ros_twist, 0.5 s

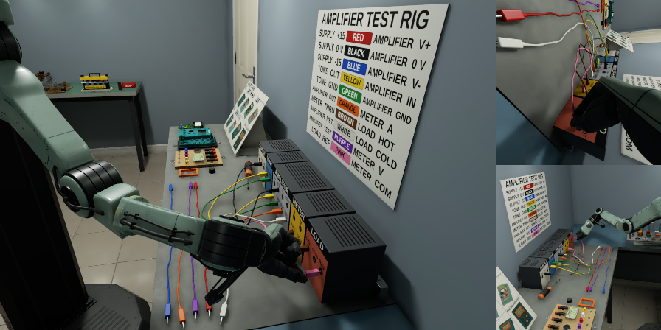R 806 140 83, 65 37 -66, -59 80 -13, 0, tips 20 48 150, 22 66 151, 7 52 89, -14 48 80. Base. Camera 944 -333 576, -44 78 -44, 87 49 1

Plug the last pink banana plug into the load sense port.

twist: {linear: {x: 0.024, y: 0.017, z: 0.000}, angular: {x: 0.00, y: 0.00, z: 0.00}}
gripper: {position: 0.000}
thumb: {thumb_x: 0.008, thumb_y: 0.052, thumb_z: -0.025}
index: {index_x: 0.011, index_y: -0.054, index_z: -0.028}
middle: {middle_x: 0.002, middle_y: 0.000, middle_z: -0.015}
ring: {ring_x: 0.000, ring_y: -0.001, ring_z: -0.012}
cmd_vel: {linear: {x: 0.000, y: 0.000}, angular: {z: -0.002}}
